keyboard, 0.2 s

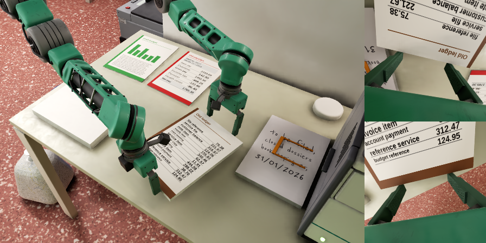R -106 731 471, 6 100 5, 66 0 -75, 104. L 135 732 682, -6 100 -6, -66 0 75, 104. Base. Camera 801, 0 73 68, 100 0 0

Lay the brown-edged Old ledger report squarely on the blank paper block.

B -4 -1 -0.3
